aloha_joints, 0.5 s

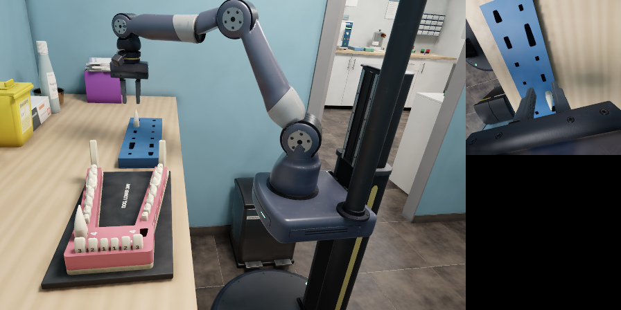R joints 28 41 52 0 87 63, 552 -256 153, 1 0 -100, 100 -1 1, 30. Torso joints 500. Base. Camera 457 803 453, -22 -88 -42, -98 20 8
[0.480, 0.722, 0.901, 0.001, 1.512, 1.104, 0.28, 0.500, 0.000, 0.000, 0.000]

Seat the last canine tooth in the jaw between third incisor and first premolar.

[0.601, 0.849, 0.780, -0.008, 1.507, 0.984, 0.28, 0.500, 0.000, 0.000, 0.000]
